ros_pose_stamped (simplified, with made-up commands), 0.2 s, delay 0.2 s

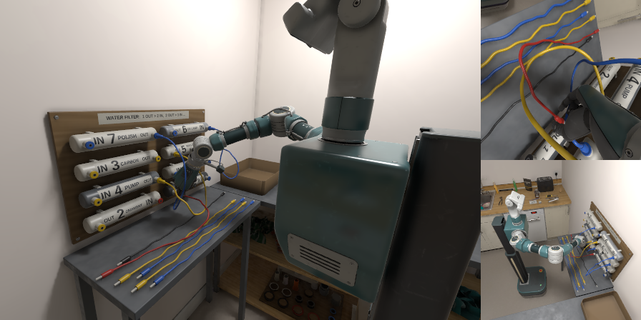R 655 -138 126, 56 -42 -71, -3 85 -52, 13, tips 15 28 124, 15 68 125, 6 46 78, -10 40 66, -22 39 60. Base. Camera -33 410 505, 58 -77 -27, -79 -61 5
pose: {position: {x: 0.6547, y: -0.1381, z: 0.1260}, orientation: {x: -0.092, y: 0.921, z: -0.257, w: 0.278}}
gripper: {position: 0.0133}
thumb: {thumb_x: 0.0151, thumb_y: 0.0284, thumb_z: 0.1244}
index: {index_x: 0.0147, index_y: 0.0678, index_z: 0.1247}
middle: {middle_x: 0.0064, middle_y: 0.0455, middle_z: 0.0783}
ring: {ring_x: -0.0099, ring_y: 0.0401, ring_z: 0.0660}
little: {little_x: -0.0215, little_y: 0.0388, little_z: 0.0595}
base: {forward: 0.0000, left: 0.0000, turn_left: 0.000}

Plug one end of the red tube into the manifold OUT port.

pose: {position: {x: 0.6019, y: -0.1657, z: 0.2058}, orientation: {x: -0.027, y: 0.951, z: -0.179, w: 0.252}}
gripper: {position: 0.0135}
thumb: {thumb_x: 0.0150, thumb_y: 0.0291, thumb_z: 0.1244}
index: {index_x: 0.0135, index_y: 0.0719, index_z: 0.1251}
middle: {middle_x: 0.0054, middle_y: 0.0425, middle_z: 0.0753}
ring: {ring_x: -0.0099, ring_y: 0.0402, ring_z: 0.0662}
little: {little_x: -0.0213, little_y: 0.0388, little_z: 0.0596}
base: {forward: -0.0001, left: 0.0000, turn_left: 0.000}
